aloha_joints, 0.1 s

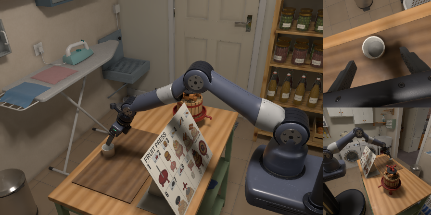R joints -3 71 46 -3 34 7, 792 33 117, 49 0 -87, -3 -100 -1, 88. Torso joints 585. Base. Camera 127 928 942, 36 -77 -52, -91 -40 -3
[-0.054, 1.234, 0.801, -0.055, 0.589, 0.124, 0.80, 0.585, 0.000, 0.000, 0.000]

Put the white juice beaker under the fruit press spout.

[-0.069, 1.260, 0.765, -0.062, 0.590, 0.129, 0.80, 0.586, 0.000, 0.000, 0.000]
